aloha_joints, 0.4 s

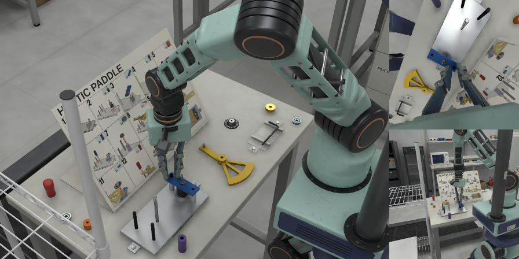R joints -64 35 -54 126 45 40 28, 389 120 84, 0 -1 -100, 76 65 0, 17. Torso joints 377. Base. Camera -88 796 1008, 38 -62 -69, -86 -52 0
[-1.122, 0.614, -0.938, 2.207, 0.787, 0.706, 0.495, 0.12, 0.377, 0.000, 0.000, 0.000]

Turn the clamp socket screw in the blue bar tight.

[-0.953, 0.510, -0.720, 2.213, 0.586, 0.609, -0.270, 0.12, 0.377, 0.000, 0.000, 0.000]
